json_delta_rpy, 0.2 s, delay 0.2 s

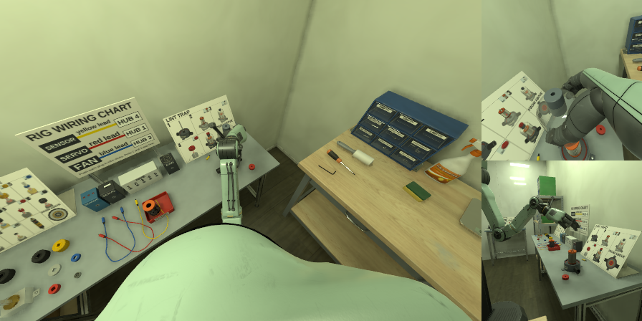R 689 -158 288, 69 26 -67, 36 -93 0, 89, tips 19 5 149, 31 113 150, 8 113 150, -13 51 67. Camera 100 -25 867, 57 -20 -80, -33 -94 0

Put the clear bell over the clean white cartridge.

{"arm": {"position": {"x": -0.1, "y": 0.6, "z": -12.2}, "grip": 0.65, "thumb": {"thumb_x": 1.0, "thumb_y": -0.4, "thumb_z": 0.0}}}
